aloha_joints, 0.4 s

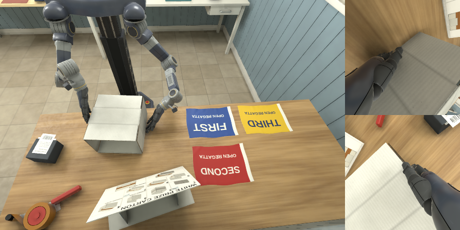R joints 2 55 -34 88 32 -105 124, 552 30 1023, 18 78 -60, 39 -61 -69, 30, tips 55 104 74, 27 143 97, 5 153 101, -17 144 98, -40 123 85. L joints 67 44 -67 70 99 -72 77, 550 231 913, 23 -97 9, -38 0 93, 28, tips 55 -104 74, 26 -141 101, 4 -153 102, -17 -145 97, -40 -124 84. Torso joints 575. Base. Camera 1059 351 1745, -54 6 -84, 6 100 3
[1.161, 0.775, -1.167, 1.227, 1.725, -1.254, 1.343, 0.29, 0.055, -0.104, 0.074, 0.026, -0.141, 0.101, 0.004, -0.153, 0.102, -0.017, -0.145, 0.097, -0.040, -0.124, 0.084, 0.028, 0.956, -0.586, 1.544, 0.552, -1.831, 2.157, 0.31, 0.055, 0.104, 0.074, 0.027, 0.143, 0.097, 0.005, 0.153, 0.101, -0.017, 0.144, 0.098, -0.040, 0.123, 0.085, 0.575, 0.000, 0.000, 0.000]

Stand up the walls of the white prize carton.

[1.145, 0.755, -1.122, 1.147, 1.804, -1.295, 1.276, 0.29, 0.055, -0.104, 0.074, 0.027, -0.143, 0.097, 0.004, -0.153, 0.102, -0.018, -0.144, 0.098, -0.040, -0.124, 0.084, -0.073, 1.028, -0.641, 1.453, 0.488, -1.865, 2.205, 0.31, 0.056, 0.104, 0.075, 0.027, 0.144, 0.097, 0.005, 0.153, 0.101, -0.017, 0.144, 0.098, -0.040, 0.122, 0.085, 0.575, 0.000, 0.000, 0.000]
